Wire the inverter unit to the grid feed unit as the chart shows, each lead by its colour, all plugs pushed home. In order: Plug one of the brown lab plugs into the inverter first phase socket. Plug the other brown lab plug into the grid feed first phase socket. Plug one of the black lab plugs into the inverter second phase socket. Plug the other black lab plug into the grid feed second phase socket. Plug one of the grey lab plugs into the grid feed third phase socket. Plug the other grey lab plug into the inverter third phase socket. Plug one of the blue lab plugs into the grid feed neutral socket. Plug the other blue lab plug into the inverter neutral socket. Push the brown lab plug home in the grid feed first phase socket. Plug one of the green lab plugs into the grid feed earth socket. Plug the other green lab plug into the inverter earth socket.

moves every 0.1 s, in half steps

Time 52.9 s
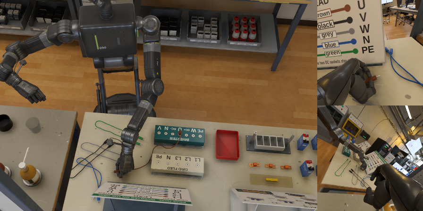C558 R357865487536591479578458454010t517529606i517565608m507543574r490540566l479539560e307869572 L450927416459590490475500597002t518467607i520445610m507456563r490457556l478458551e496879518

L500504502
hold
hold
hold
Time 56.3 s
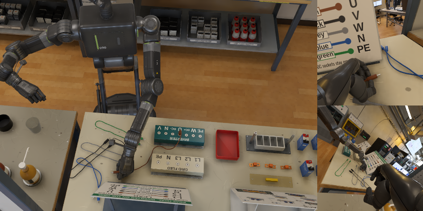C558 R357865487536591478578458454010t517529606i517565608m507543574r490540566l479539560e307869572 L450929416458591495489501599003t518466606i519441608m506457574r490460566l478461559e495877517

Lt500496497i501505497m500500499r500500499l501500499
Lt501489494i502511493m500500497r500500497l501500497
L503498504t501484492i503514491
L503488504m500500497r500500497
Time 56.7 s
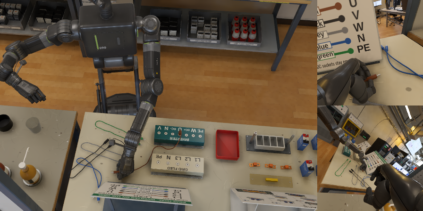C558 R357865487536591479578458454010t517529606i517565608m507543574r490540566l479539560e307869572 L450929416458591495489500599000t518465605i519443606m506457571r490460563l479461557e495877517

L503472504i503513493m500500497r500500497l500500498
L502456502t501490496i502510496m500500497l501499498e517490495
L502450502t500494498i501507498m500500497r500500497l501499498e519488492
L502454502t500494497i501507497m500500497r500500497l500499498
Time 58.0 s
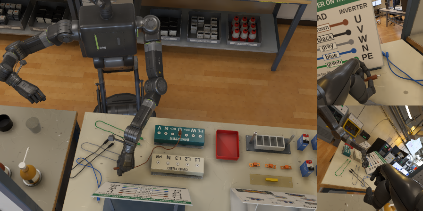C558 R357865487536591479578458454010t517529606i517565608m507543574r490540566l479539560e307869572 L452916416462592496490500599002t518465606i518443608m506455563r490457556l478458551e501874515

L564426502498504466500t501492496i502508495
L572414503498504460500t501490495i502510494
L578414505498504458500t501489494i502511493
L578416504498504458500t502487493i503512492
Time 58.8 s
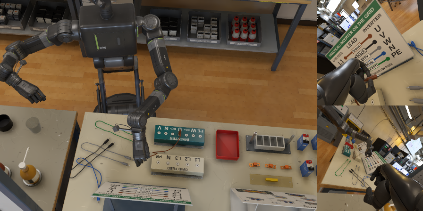C558 R357865487536591479578458454010t517529606i517565608m507543574r490540566l479539560e307869572 L482887417513599495496506600001t518465606i519444608m506455562r490457556l478458551e514859511

L593442505498504460500t501491496i502508495
L596450504498504460500t500494497i501506496
L596460504498504460500
L601472505498504460500
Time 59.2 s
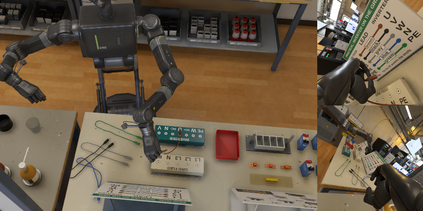C558 R357865487536591479578458454010t517529606i517565608m507543574r490540566l479539560e307869572 L501877418538592493501507600002t518465606i519443607m506455562r490457556l478458551e521852512

L603484505498504460500
L605498505498504460500t501493497i501507497
L605508505498504460500
L605520505498504460500
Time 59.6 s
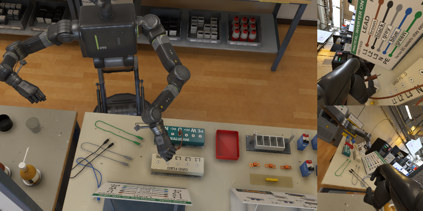C558 R357865487536591479578458454010t517529606i517565608m507543574r490540566l479539560e307869572 L521876419561578492505507600002t518465606i518443608m506455562r490457556l478458551e530852516

L605530505496504460500e546508526
L605540505496504458500
L605546505498504458500
L596554504499504462500
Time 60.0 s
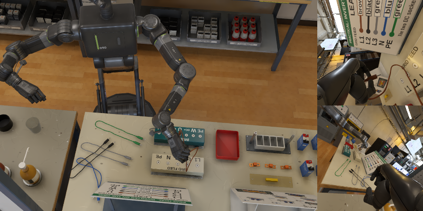C558 R357865487536591479578458454010t517529606i517565608m507543574r490540566l479539560e307869572 L541882420580559489509506599002t518465606i518443608m506455562r490457556l478458551e537854521

L588556504498504466500
L562558505497502476500
L535556503499502484500
L513548504
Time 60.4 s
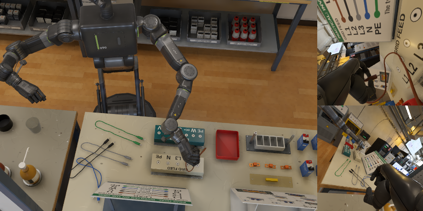C558 R357865487536591478578458454010t517529606i517565608m507543574r490540566l479539560e307869572 L555893420589544488512504599002t518465606i518443608m506455562r490457556l478458551e539860524

L504534501
L500516502
hold
hold
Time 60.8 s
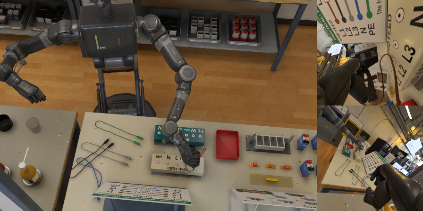C558 R357865487536591479578458454010t517529606i517565608m507543574r490540566l479539560e307869572 L555897420589543487512504599002t518465606i518443608m506455562r490457556l478458551e538862524

hold
hold
L502508502
L502518502500500498500
L502532502502500498500
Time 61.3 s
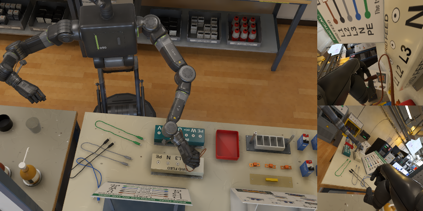C558 R357865487536591479578458454010t517529606i517565608m507543574r490540566l479539560e307869572 L555899420590542487512504599002t518465606i518443608m506455562r490457556l478458551e538862524

L502538500502500498500
L502534500502500498500
L500526502
L502518502
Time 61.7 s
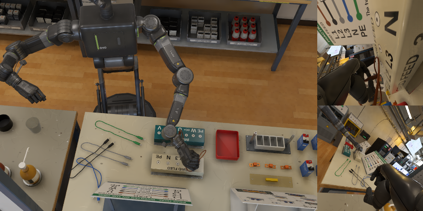C558 R357865487536591479578458454010t517529606i517565608m507543574r490540566l479539560e307869572 L555906420590541488512503599002t518465606i518443608m506455562r490457556l478458551e535865523

L502512502
L502506502
L500504502
hold
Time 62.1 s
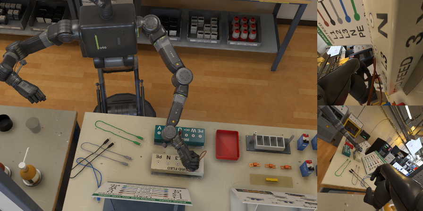C558 R357865487536591479578458454010t517529606i517565608m507543574r490540566l479539560e307869572 L555907420590541488512503599002t518465606i518443608m506455562r490457556l478458551e534866523

hold
hold
L503506504
L503510504t501492496i502509495
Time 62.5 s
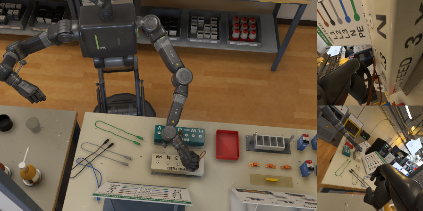C558 R357865487536591478578458454010t517529606i517565608m507543574r490540566l479539560e307869572 L555908420590541488512503599002t518465606i518443608m506455562r490457556l478458551e534866523

L503516504t501490495i502510494
L503520504t502488494i503512493
L503522506t503486493i503513492
L505522505t503485492i503515491
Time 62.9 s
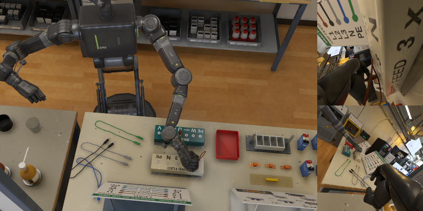C558 R357865488536591478578458454010t517529606i517565608m507543574r490540566l479539560e307869572 L555909420590541487512503599001t517465605i518443607m506455562r490457556l478458551e533867523

L505524505t503484492i503515490
L505526505
Lt504485492i503516490
hold
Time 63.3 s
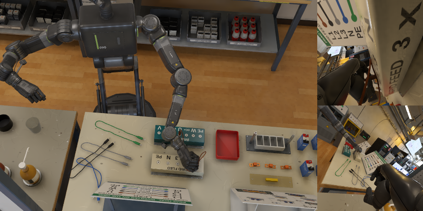C558 R357865488536591478578458454010t517529606i517565608m507543574r490540566l479539560e307869572 L555910420590541487512504599000t516464605i519443608m506455562r490457556l478458551e533868523

hold
hold
L503514504e500496498
L502508502
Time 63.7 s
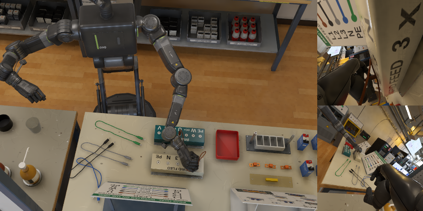C558 R357865488536591478578458454010t517529606i517565608m507543574r490540566l479539560e307869572 L555910420590541487512504599000t516464605i519443608m506455562r490457556l478458551e533867523

L502502502
L502498500
hold
hold
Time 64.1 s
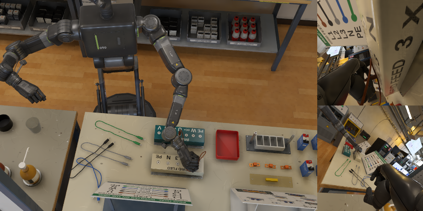C558 R357865487536591479578458454010t517529606i517565608m507543574r490540566l479539560e307869572 L555910420590541488512503599001t517464605i519443608m506455562r490457556l478458551e533866523

hold
Lt502492496i501509495
Lt499500500i500501500
Lt500501500i500499500
L502500502t500502500i500498500
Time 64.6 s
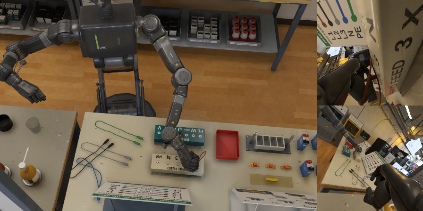C558 R357865487536591478578458454010t517529606i517565608m507543574r490540566l479539560e307869572 L555910420590541488512503599002t516465606i518442608m506455562r490457556l478458551e533866523

Lt501502500i500498500
Lt501503501i500498500
Lt501506501i500494499m500501504r500501504l500502503
Lt500504501i499495500m500502507l500501503
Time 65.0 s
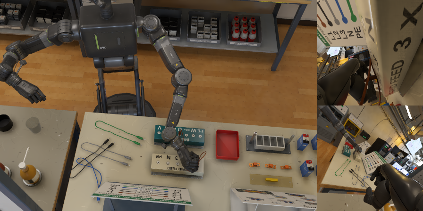C558 R357865487536591479578458454010t517529606i517565608m507543574r490540566l479539560e307869572 L555910420590541488512502599007t517469606i518439608m506455563r490457556l478458551e533866523

Lt500502500i499496500m500501508r500502507l501502506
Lm500501507l500500504
Lm500500505r500500504
Lr500500502l500500502
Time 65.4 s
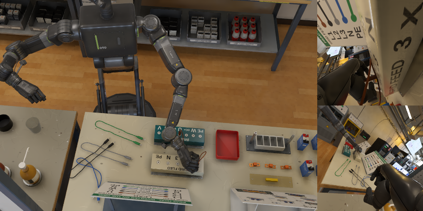C558 R357865487536591479578458454010t517529606i517565608m507543574r490540566l479539560e307869572 L555910420590541488512503599011t517471606i517435608m506457572r490459563l478460557e533866523

L498496502r500500502
L493494503m500500501
L485484505r500500502l501500501
L477470506r500501501
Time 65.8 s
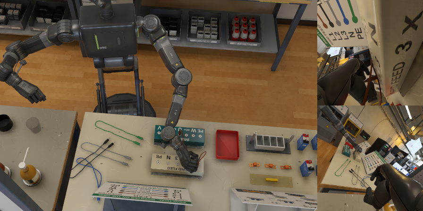C558 R357865487536591479578458454010t517529606i517565608m507543574r490540566l479539560e307869572 L553909420590541488512503599011t517471606i517435608m506457574r490459565l478460558e534866523

L473448507
L473424509500500502500l500501501
L477414521501504508500
L483416540503510514500
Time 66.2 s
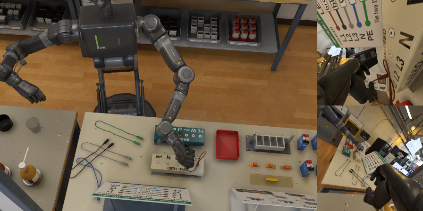C558 R357865487536591479578458454010t517529606i517565608m507543574r490540566l479539560e307869572 L548897422589543487513503599011t517471606i517435608m506457574r490460566l479461559e538862524

L489434559504516522500e581468550
L493448573506520529500e588468565
L495456580506524533500
L495458582506526533500
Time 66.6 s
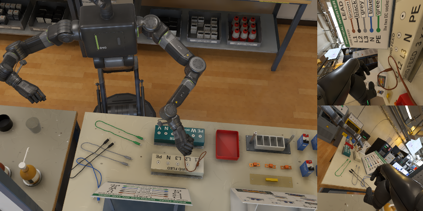C558 R357865487536591479578458454010t517529606i517565608m507543574r490540566l479539560e307869572 L545886434579557477525503597011t517471606i517435608m506457574r490460566l479461560e553856535

L493462583508526533500
L493464583508524533500
R510502498502500500500 L493466581508524533500
R527510491506502501500 L493466581509524535500
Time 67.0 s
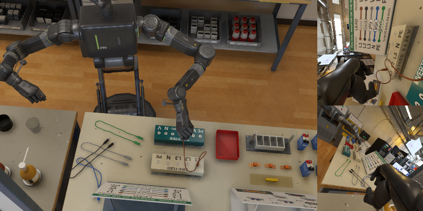C558 R357865487537591479578458454010t517529606i517565608m507543574r490540566l479539560e307869572 L542880449561573468540507591011t517471606i517435608m506457574r490460566l479461560e565851552

R551520480513502502500 L494468576508524533500
R574530472517502503500 L496472574508524533500
R585536467521502504500e488450447 L497476570508522531500
R589540467521504504500e507492431 L497478568506522531500
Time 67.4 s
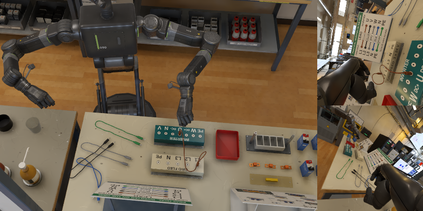C558 R369870484534593488579465449010t517529606i517565608m507543574r490540566l479539560e305861566 L540875463539585464552512585011t517471606i517435608m506457574r490460566l479461560e572844567

R591542464521504502500e529534417 L495478568506522531500
R596546461521504502500e546556408 L495478570508524531500
R600550461523504502500e557558404 L494476574508524533500
R604556460525504503500 L494478576509524535500
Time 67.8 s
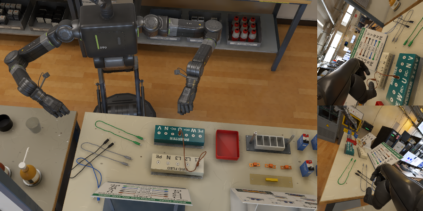C558 R386879477532595501578474443010t517529606i517565608m507543574r490540566l479539560e312868549 L537871476517591463561520577011t517471606i517435608m506457574r490460566l479461560e575838582

R606562459525504503500 L495480578507524535500
R602562460523504504500 L496480576507526535500
R598564461523504504500 L496482574507526535500
R595566464523504504500 L493484573509524535500
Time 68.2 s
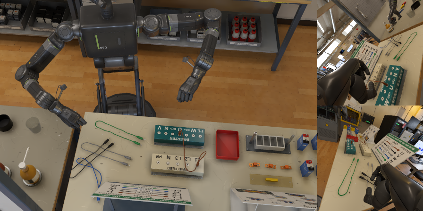C558 R406891471530594516577487438010t517529606i517565608m507543574r490540566l479539560e327877533 L535867491490594466568531567011t517471606i517435608m506457574r490460566l479461560e574831597

R595568464521504504500 L493484571508522533500
R587570465519504503500 L495486558505520528500
R581572466519504503500 L496490544504514520500
R560574472513502502500 L498494523502508512500
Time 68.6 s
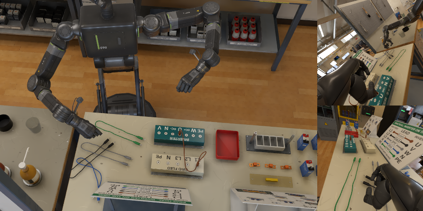C558 R424905465528592529576498435010t517529606i517565608m507543574r490540566l479539560e343883523 L533865503470591472569541559011t517471606i517435608m506457574r490460566l479461560e573828605

R539574480506502501500
R518562488
R509546492
R502524498
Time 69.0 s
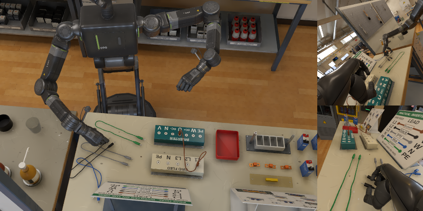C558 R429917462527591532576500435010t517529606i517565608m507543574r490540566l479539560e350887522 L533865504467590473569543558011t517471606i517435608m506457574r490460566l479461560e573828605

R500510500
R498500500500500500500
hold
R498498500
hold
L496498501
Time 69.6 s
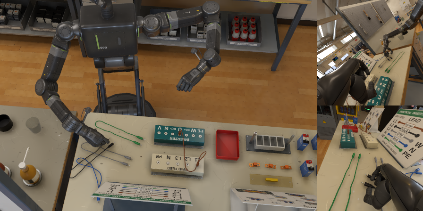C558 R430918462527591532576500435010t517529606i517565608m507543574r490540566l479539560e351887522 L533865504467590473569543558011t517471606i517435608m506457574r490460566l479461560e573828605

R496498501 L494498501
hold
hold
hold
R501510496
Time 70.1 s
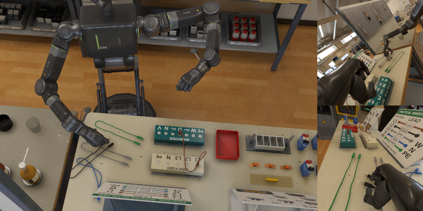C558 R430918462527591532576500435010t517529606i517565608m507543574r490540566l479539560e351887522 L533865504467590473569543558011t517471606i517435608m506457574r490460566l479461560e573828605

R505522493500502500500
R508532490
R506534491 L498498498
R503530493
